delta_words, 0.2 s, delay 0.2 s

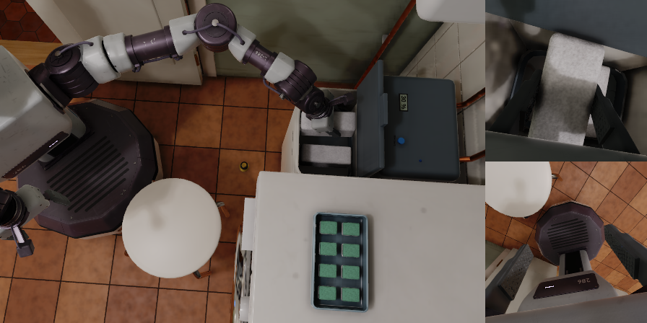R -449 906 87, 0 100 0, -75 0 -66, 104. L 279 1158 392, 54 84 -4, -7 0 -100, 60. Camera 1709, 0 97 23, 100 0 0

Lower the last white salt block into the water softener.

R left 1 L right 9 down 31 near 1 tipaway 0 close 10
